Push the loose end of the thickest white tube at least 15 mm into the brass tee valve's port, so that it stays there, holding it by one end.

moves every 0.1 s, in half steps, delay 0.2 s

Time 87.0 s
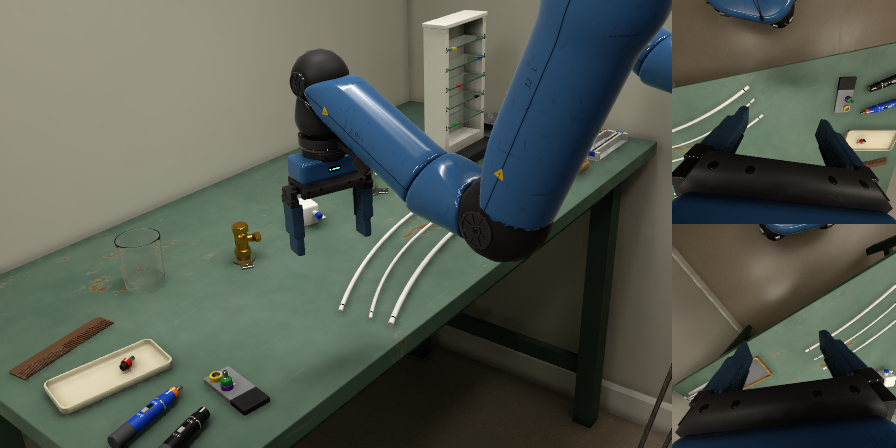C525 R591606575500600500412500452094e628571509 L490618492500600500412500452094e539583434

hold
B501500500
B504500500
R500500500 L500500500 B508501500
B512501500
B516501500
B520502500
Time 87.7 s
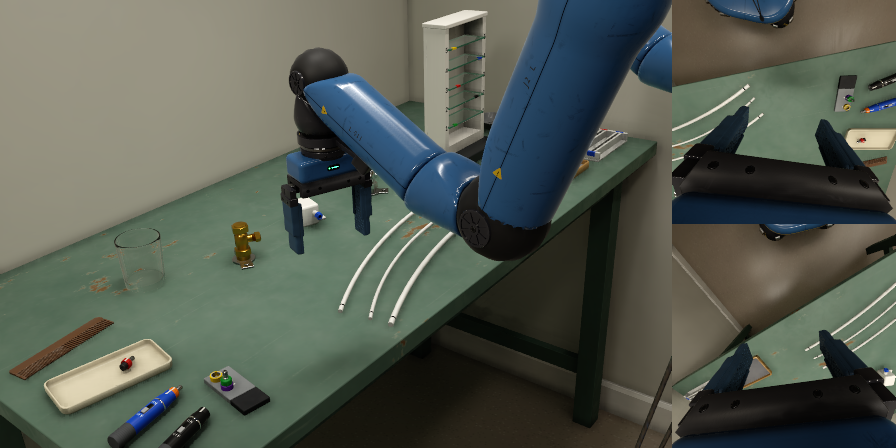C525 R590606577500600500412500452094e626571511 L490617493500600500412500452094e538583436

B523502500
B525502500
B527502500
B529503500
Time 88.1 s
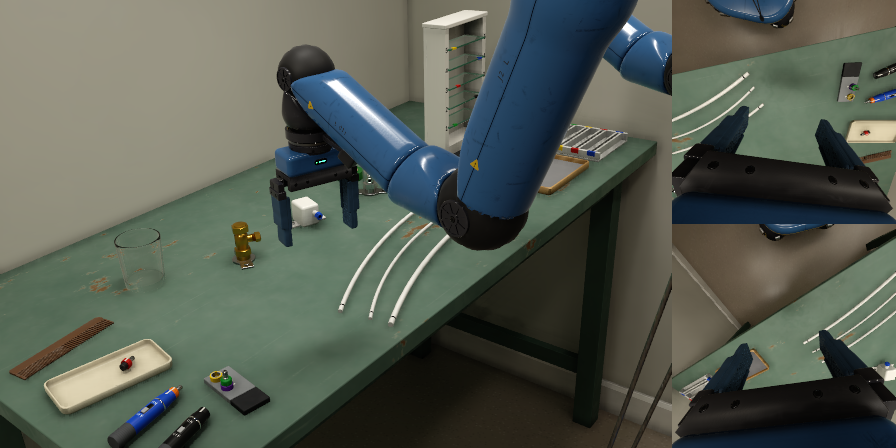C525 R584606585500600500412500452094e621571519 L484618502500600500412500452094e532583445

B531503500
B533503500
B533502500
B533502500
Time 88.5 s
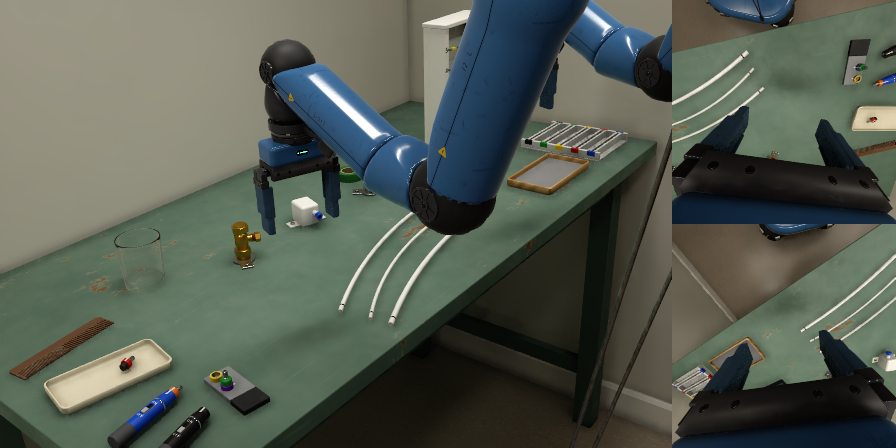C525 R577606596500600500412500452094e613571531 L477617512500600500412500452094e525583456

B533503500
B533503500
B531502500
B529502500
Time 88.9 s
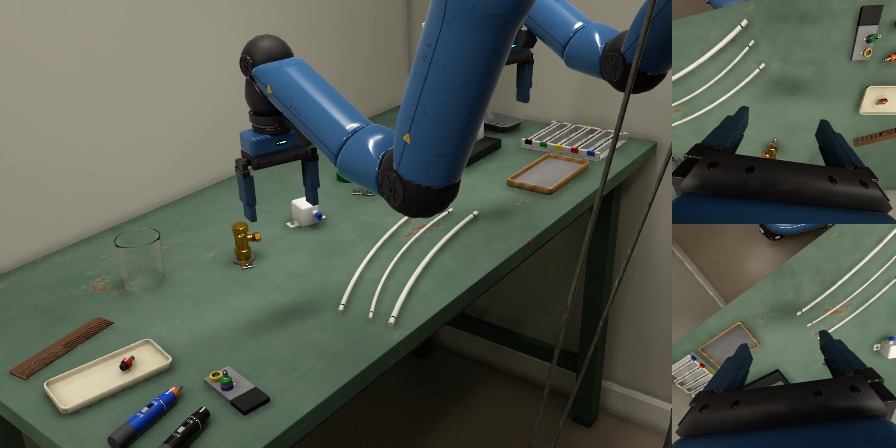C525 R569606609500600500412500452094e605571543 L469618525500600500412500452094e517583468

B527503500
B524502500
B521501500
B518501500
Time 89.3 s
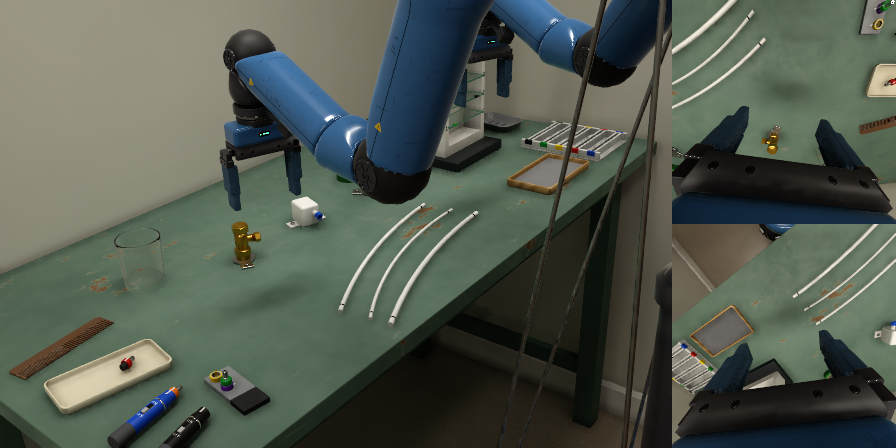C525 R562606619500600500412500452094e599571553 L462618536500600500412500452094e510583478

B515502500
B511501500
B507501500
hold
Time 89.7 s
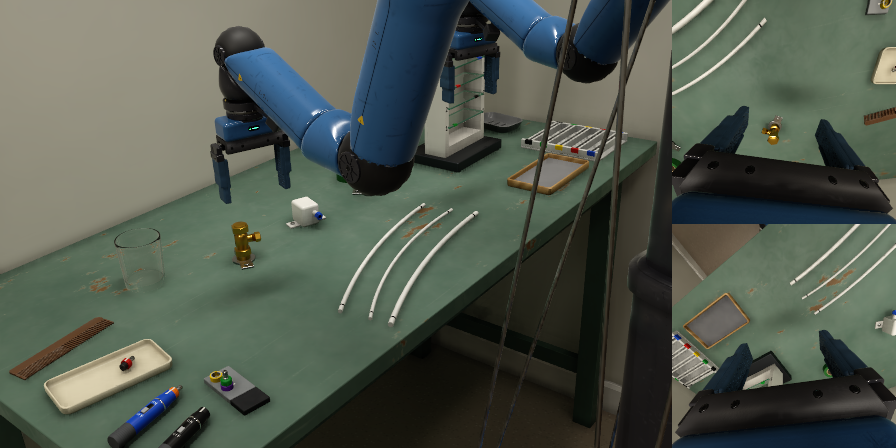C525 R558606626500600500412500452094e595571559 L458618542500600500412500452094e506583484

hold
hold
hold
hold
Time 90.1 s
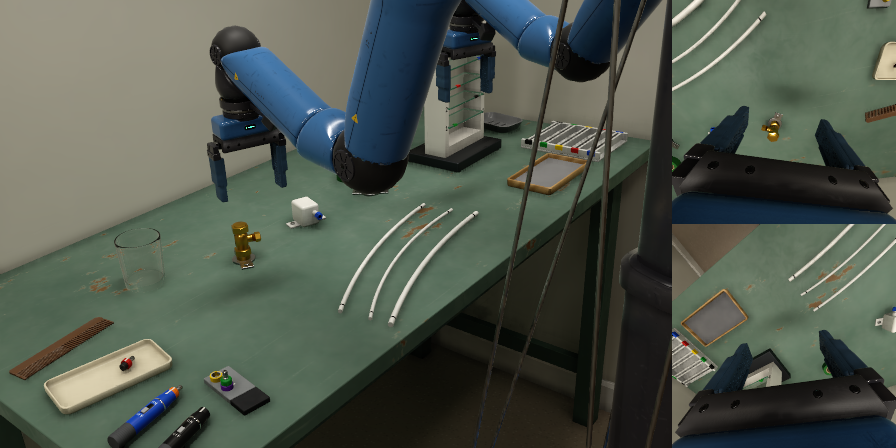C525 R557606626500600500412500452094e594571560 L457618543500600500412500452094e506583485

hold
L517510493500506500460
L538518480500514500460
L562522468500522500460
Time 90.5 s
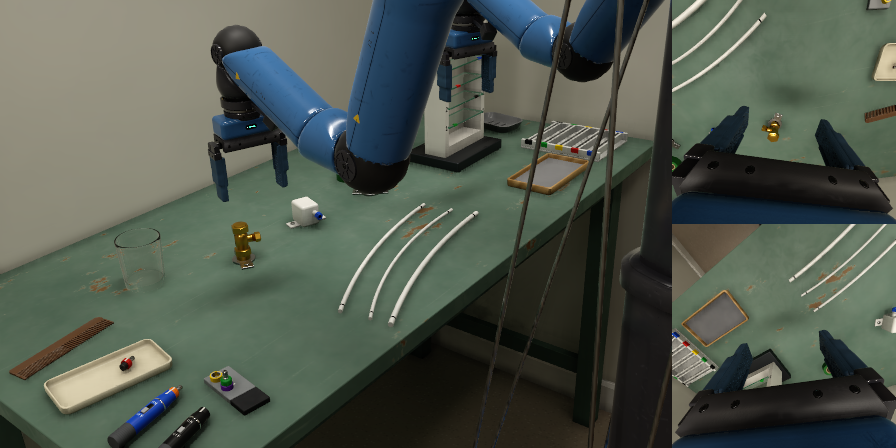C525 R557606626500600500412500452094e594571559 L457618543500600500412500452094e506583485

L580524458500528500500
L586526455500530500460
L586530457500530500462
L586532459500530500500
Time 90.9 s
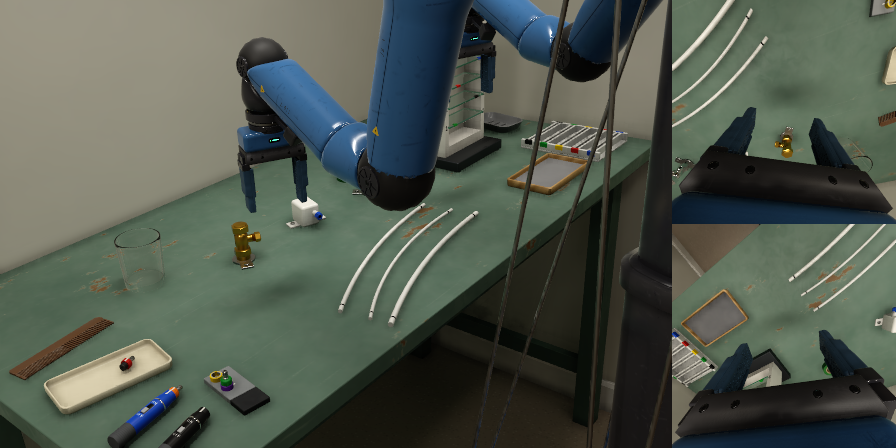C525 R557606626500600500412500452094e594571560 L472623535500600500405500469061e518588471

L584532459500530498500
L584532457500530498500
L584534457500530500500
L582540459500530500500
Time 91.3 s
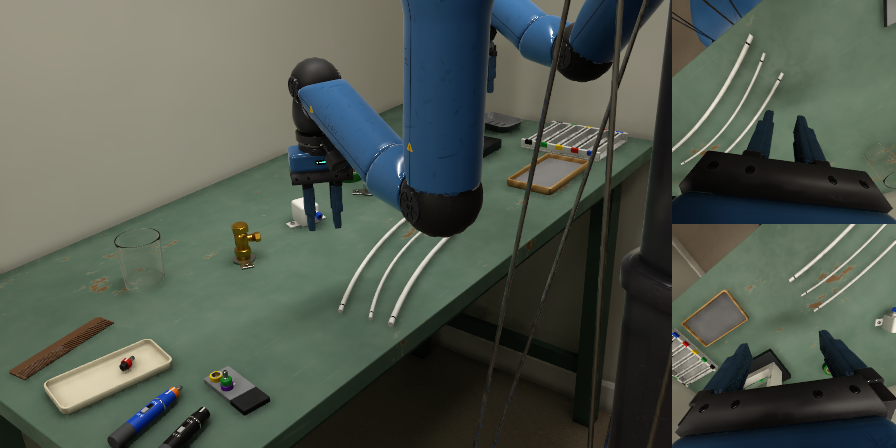C525 R557606626500600500412500452094e594571560 L491630526500600500400500492030e529589455

L577546460500530498500
L564560468500528498500
L546570477500526498500
L524558488500520498500
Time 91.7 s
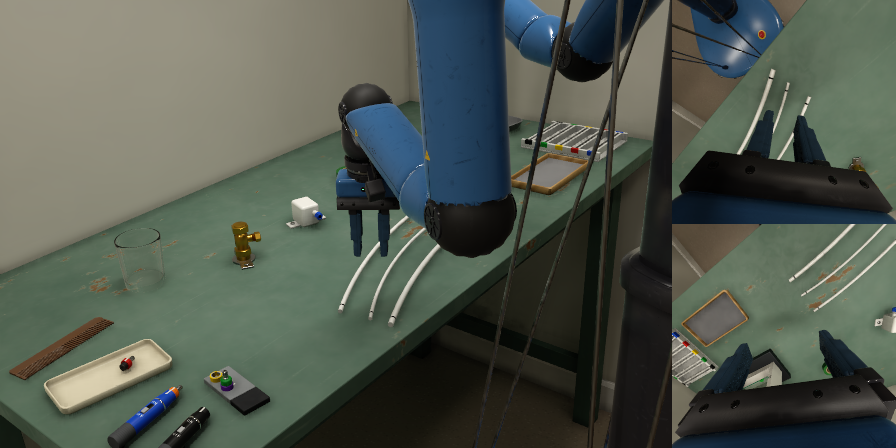C525 R557606626500600500412500452094e594571560 L509640517499600500401499515030e532586440

L509538495500512500500
L502518500500506500500
hold
hold
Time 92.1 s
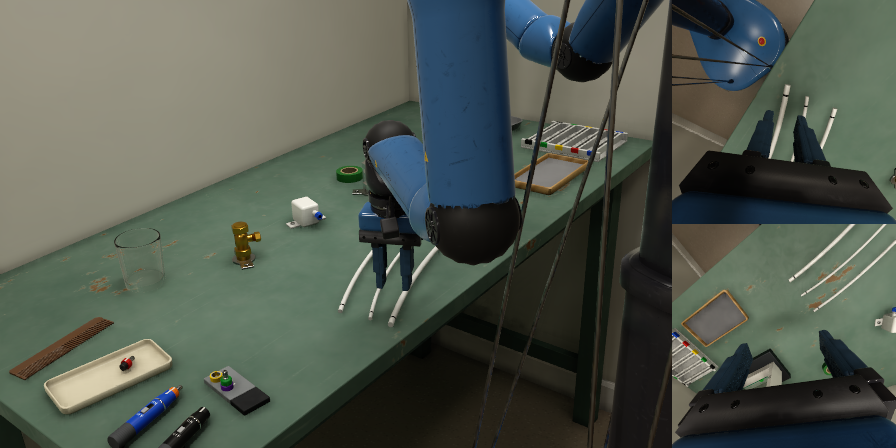C525 R557606626500600500412500452094e594571559 L513651515500600500404500528030e531586437

hold
L500512498
L501526496
L501538496
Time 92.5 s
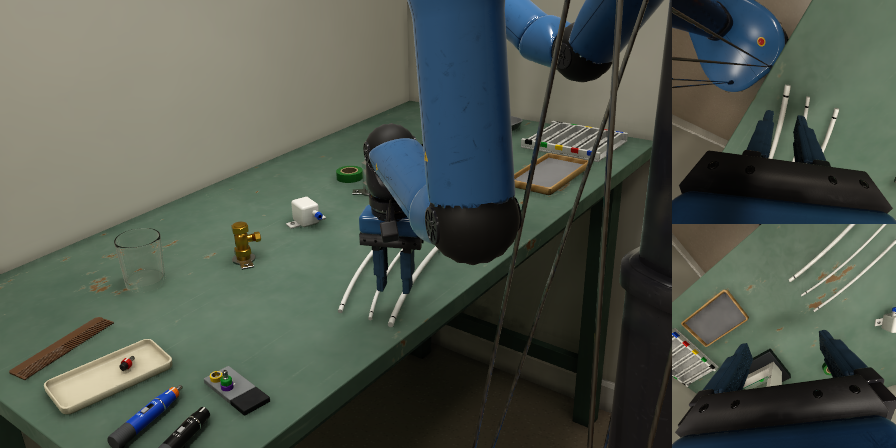C525 R557606626500600500412500452094e594571560 L513651515500600500404500529030e531586437

L500546498
L500536498
L500522500
hold
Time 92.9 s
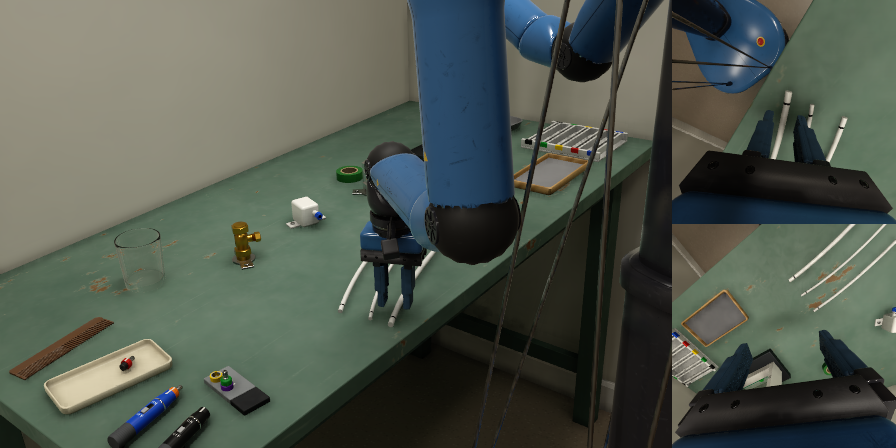C525 R557606626500600500412500452094e594571559 L513659514500600500404500528030e531586438

L500502500
L500500500500502500470
hold
L500498500
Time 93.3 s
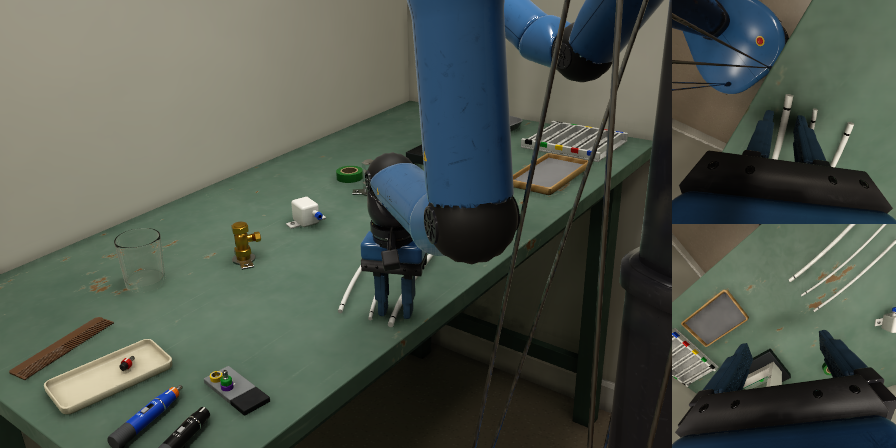C525 R557606626500600500412500452094e594571560 L513662514500600500404500529030e531586438

hold
hold
hold
hold
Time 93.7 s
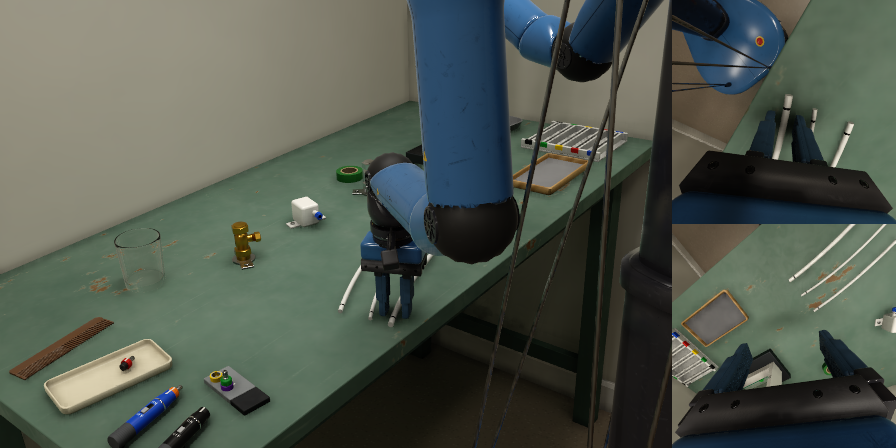C525 R557606626500600500412500452094e594571560 L513662514500600500404500529019e531586438

hold
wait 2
L500484500
L500464500
L500440500
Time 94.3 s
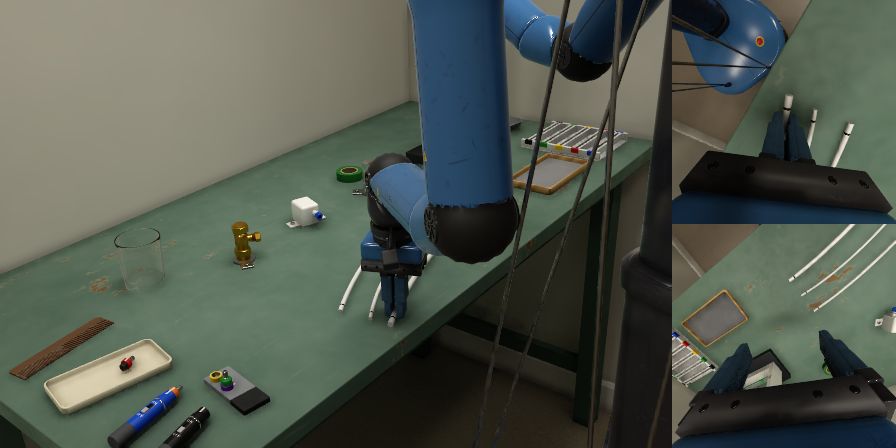C525 R557606626500600500412500452094e594571560 L513662514500600500404500529008e531586438

L500420500
L500412500
L497412504
L484422522500506500500
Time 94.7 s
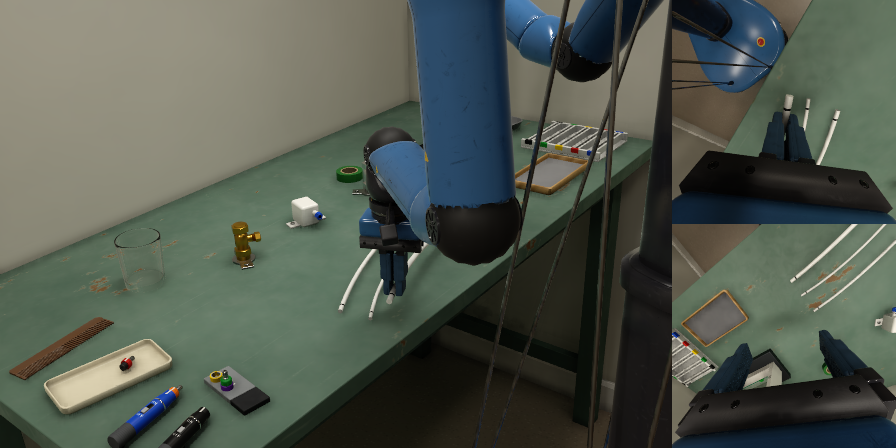C525 R557606626500600500412500452094e594571560 L513647515500600500404500529008e532586437

L471438544500514500500
L457464562500524500500
L450488571498532500500
L449498575500536500500
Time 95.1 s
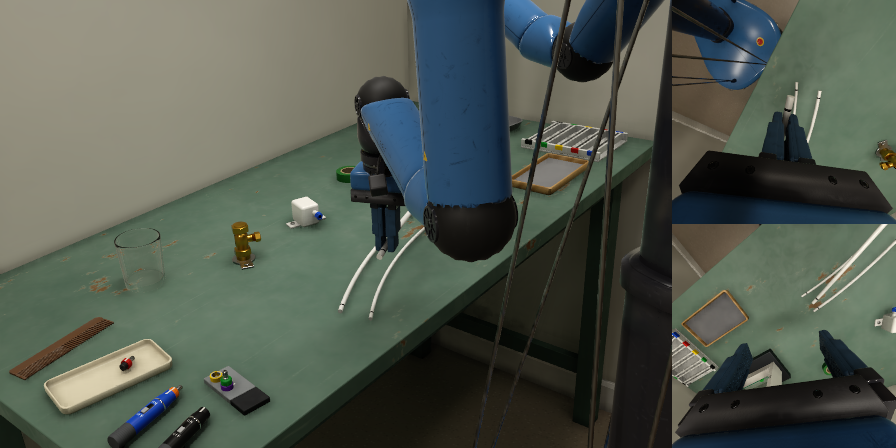C525 R557606626500600500412500452094e594571559 L509632521500600501407500537008e530588448

L450498573502538500500
L450498571502538500500
L450498573500536500500
L450498573500536502500
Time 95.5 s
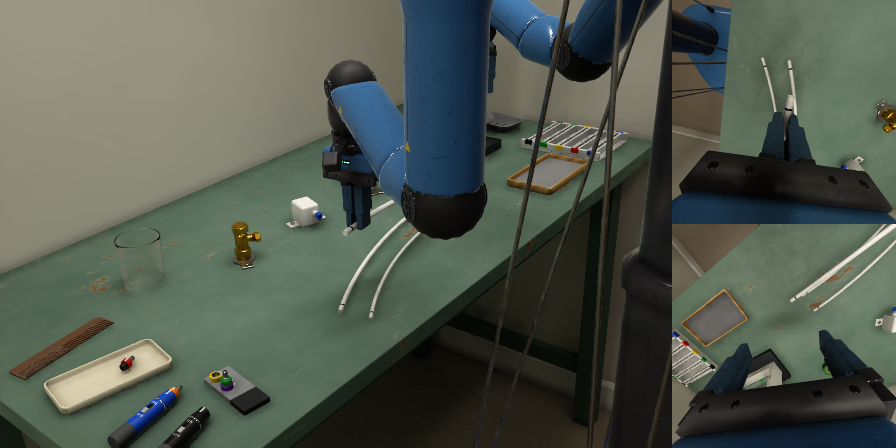C525 R557606626500600500412500452094e594571560 L497631537501600500421501561008e524589466

L449498575502536502500
L449500575502536500500
L450500573502536500500
L450498573502538500500
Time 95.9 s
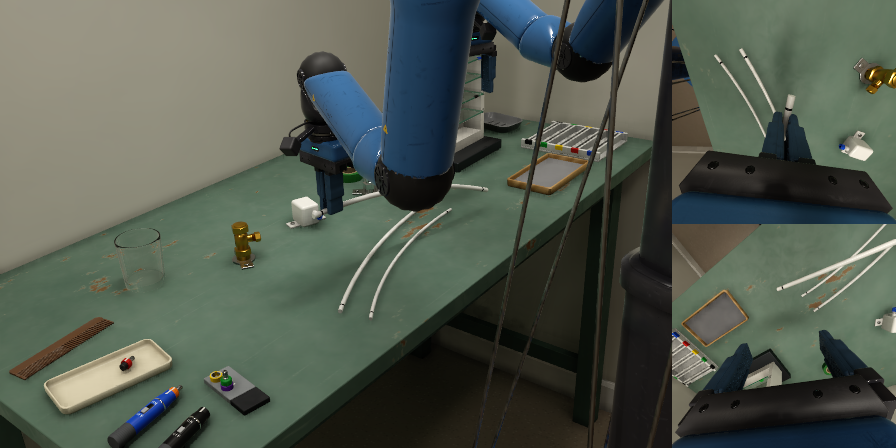C525 R557606626500600500412500452094e594571559 L486631554500600500441500580008e516585484

L450500571500536500500
L451514567500526500500
L452534557502518500500
L462558536
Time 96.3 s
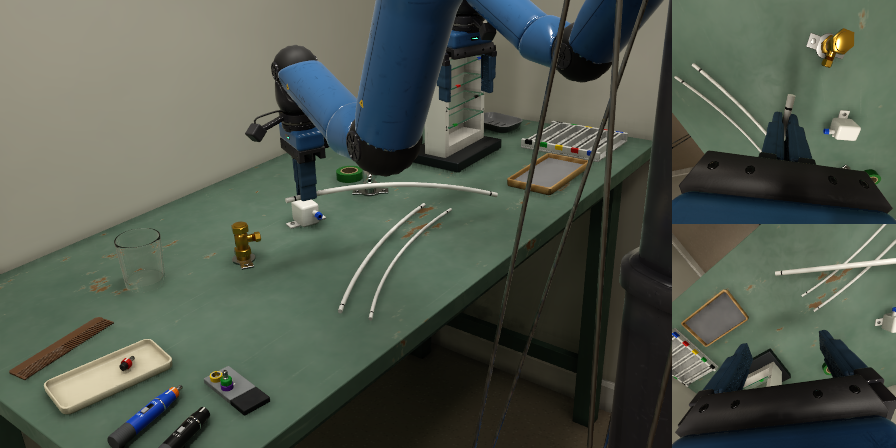C525 R557606626500600500412500452094e594571559 L475632570501600499465501594008e507578500

L475574516
L486570502
L490556496
L495538495
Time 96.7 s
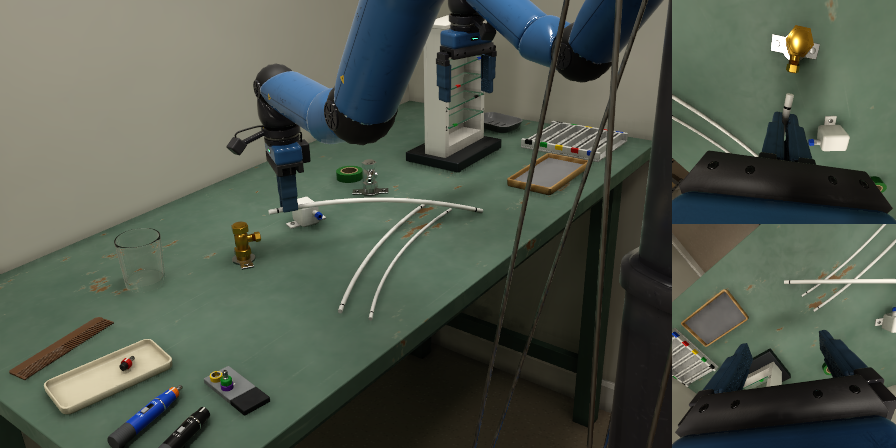C525 R557606626500600500412500452094e594571559 L467645577501600499470501595008e502573507

L498522498
hold
L500502500
hold
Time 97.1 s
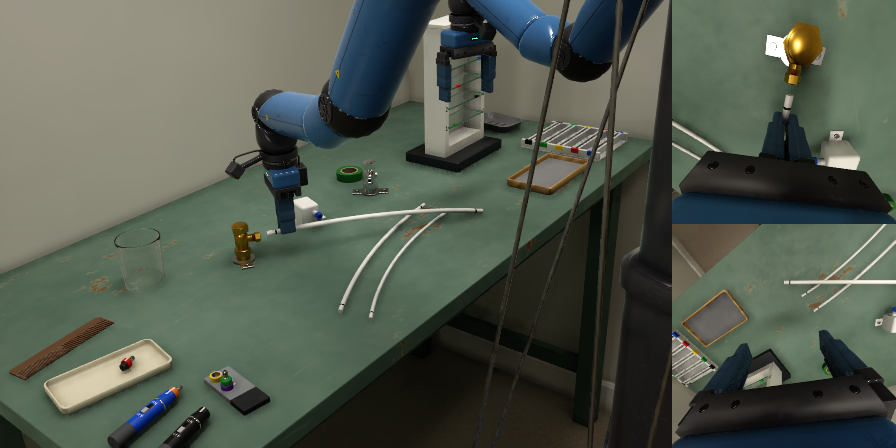C525 R557606626500600500412500452094e594571559 L466653576501600500470500595008e501572508

hold
hold
L496498497
L491498494
L489500494
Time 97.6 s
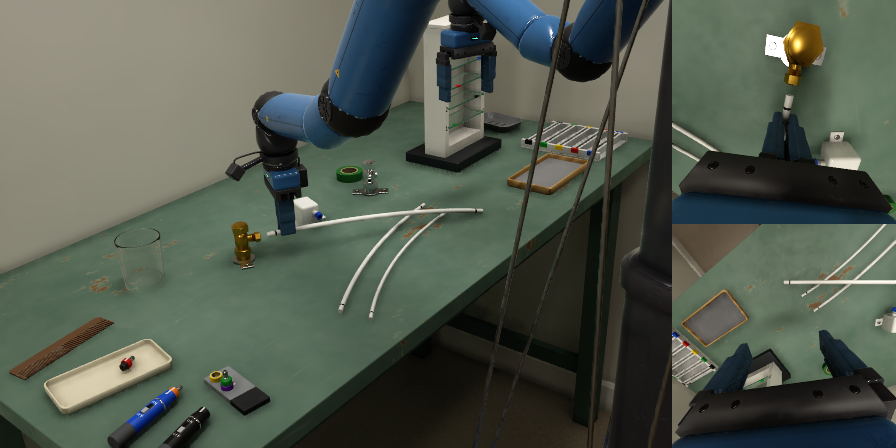C525 R557606626500600500412500452094e594571560 L466653576501600500470500595008e501572508

L488500496
L490498498
L490498496
L491500494
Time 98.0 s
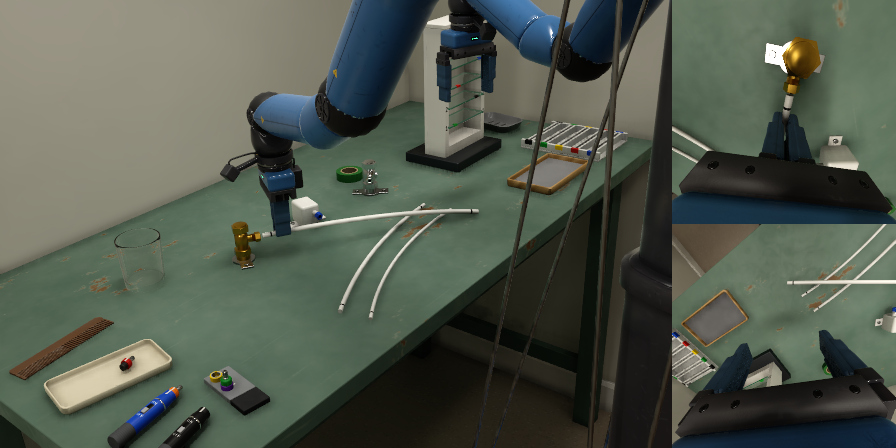C525 R557606626500600500412500452094e594571560 L463652575501600500470500595008e500571508

L490500496
L490500496
L488500496
L488500496
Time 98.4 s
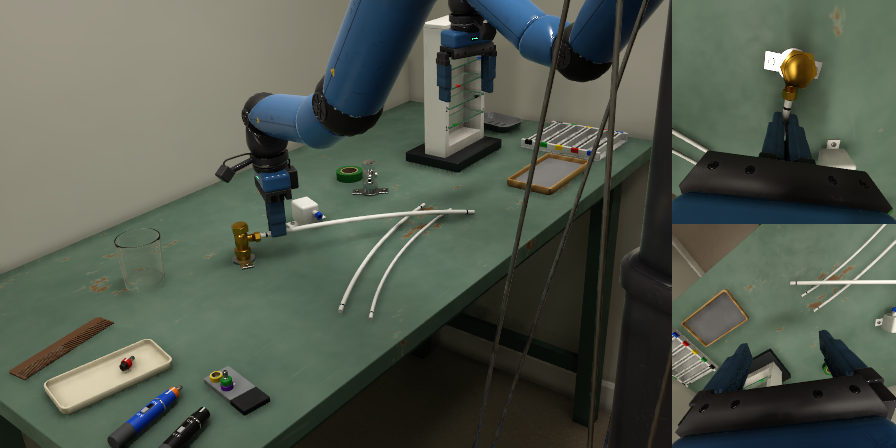C525 R557606626500600500412500452094e594571560 L461653574501600500470500595008e499571508

L490500496
L490498496
L490498496
L490500496
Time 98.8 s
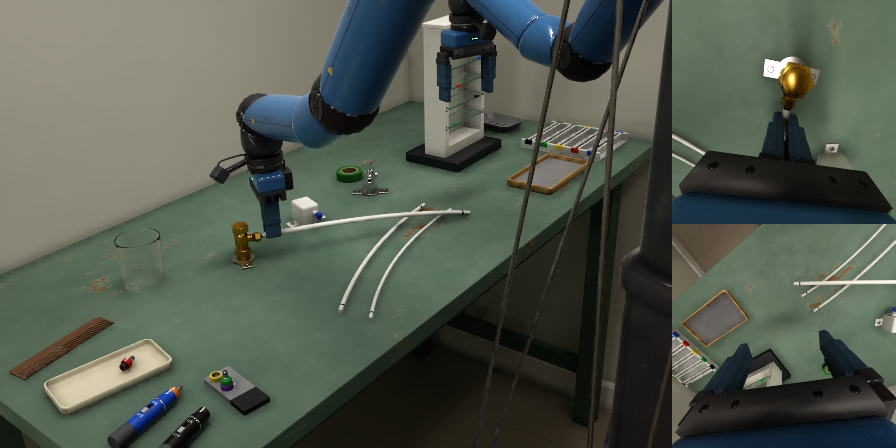C525 R557606626500600500412500452094e594571560 L459653574501600500470500595008e498571508

hold
hold
hold
L498500500500500500500
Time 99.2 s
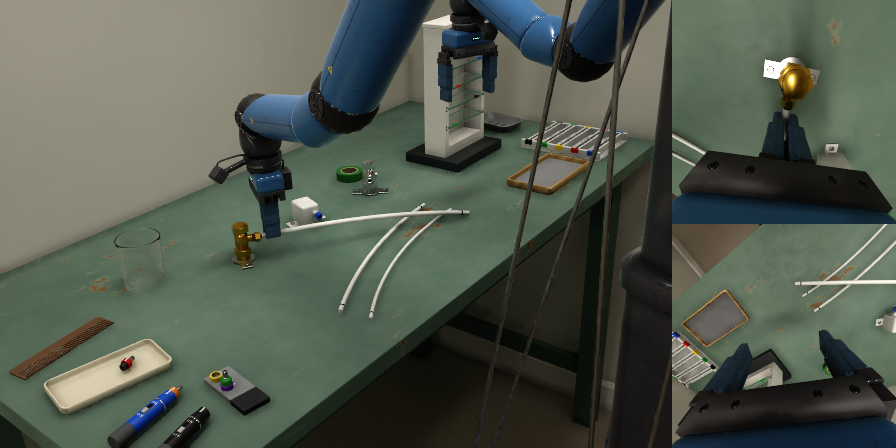C525 R558606626500600500412500452094e595571560 L459653574501600500470500595008e497570508

hold
hold
hold
L496500497500500500528
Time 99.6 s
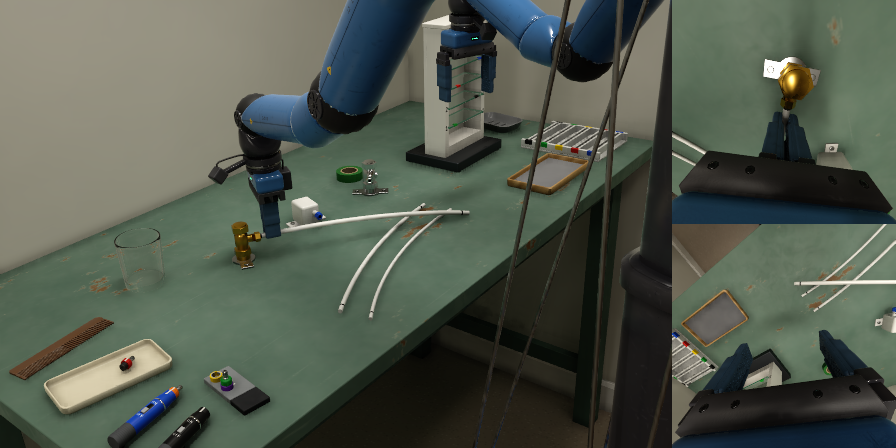C525 R557606626500600500412500452094e594571559 L459652574502600500470500595008e497570508

hold
hold
L496502497500500502500
hold
hold
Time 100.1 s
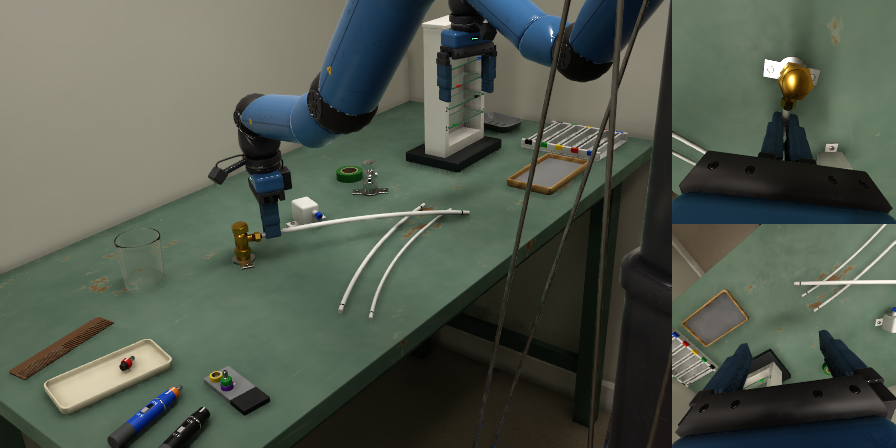C525 R557606626500600500412500452094e594571559 L459653573502600501470500595023e497570508

L500494500
L500480500500498502500
L504462501499498504500
L517440505
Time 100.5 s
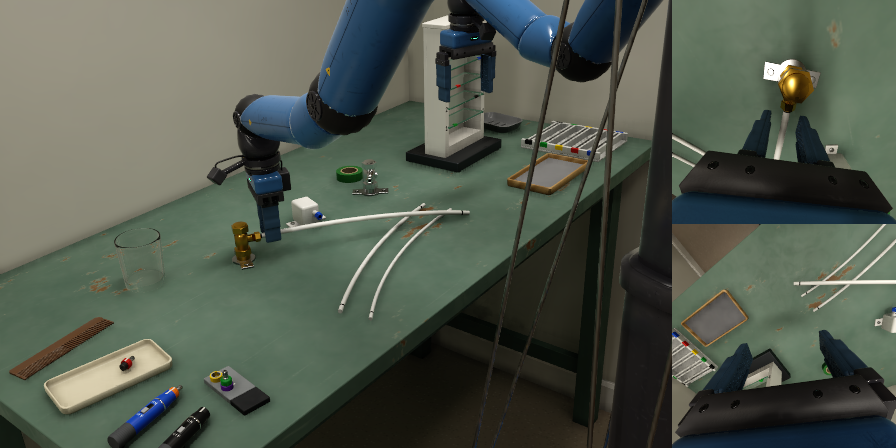C525 R557606626500600500412500452094e594571559 L458652573501600500470500595036e498571507

L531422509
L540418513
L544426513498500502500
L535448510
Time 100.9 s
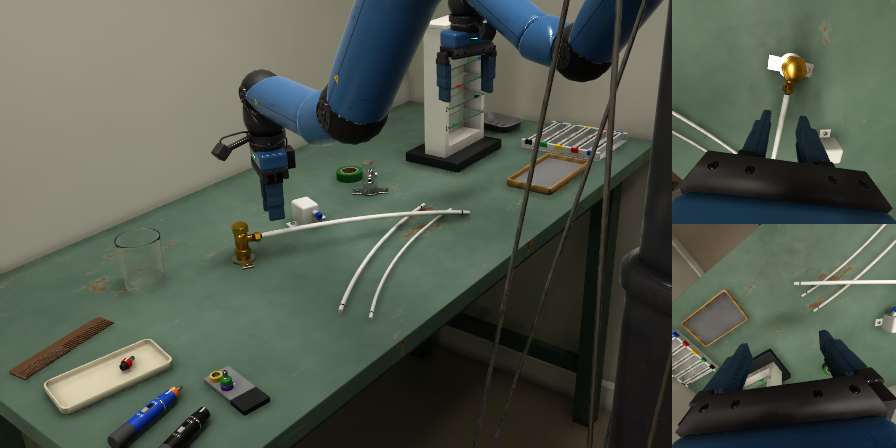C525 R557606626500600500412500452094e594571560 L463638575499600501469499595036e502574505

L521470506
L508486503
hold
hold
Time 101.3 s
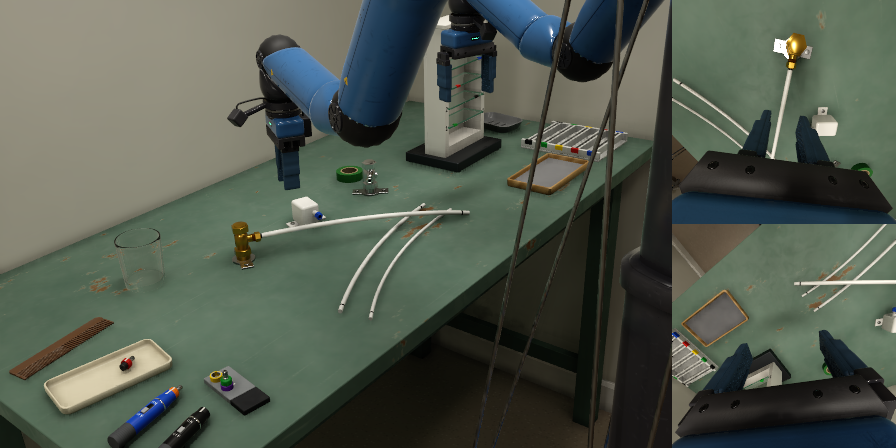C525 R557606626500600500412500452094e594571560 L470628577499600500469500595036e505574505

hold
hold
hold
hold
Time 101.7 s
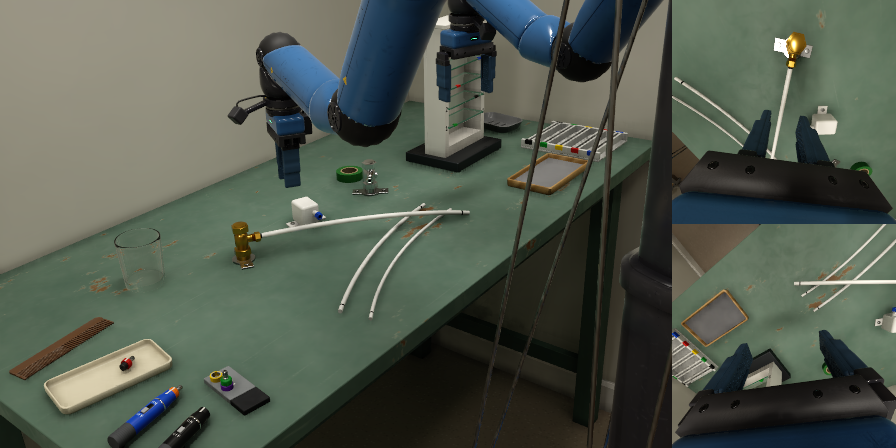C525 R557606626500600500412500452094e594571559 L469628577499600499469500595036e505574505

hold
hold
hold
hold
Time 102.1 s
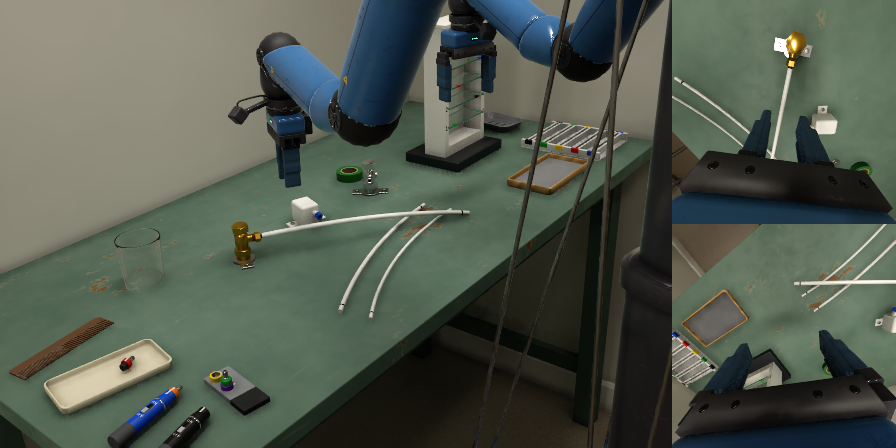C525 R557606626500600500412500452094e594571560 L469628577499600499469500595036e505574505

hold
hold
hold
hold
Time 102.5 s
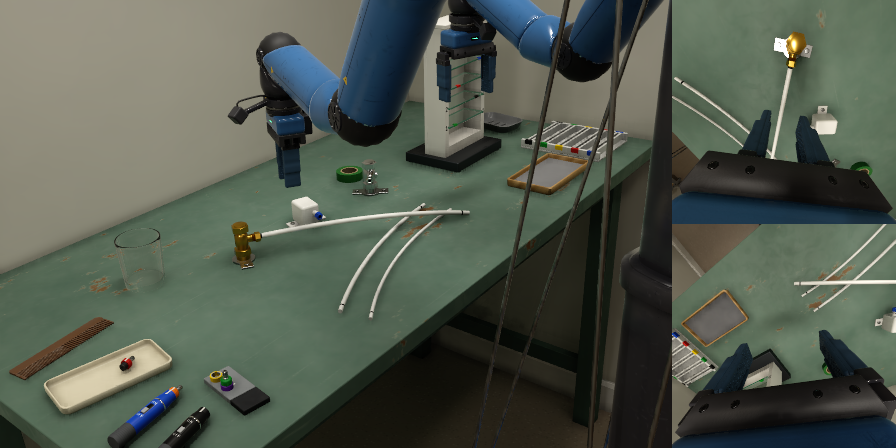C525 R557606626500600500412500452094e594571559 L469628577499600499469500595036e505574505

done
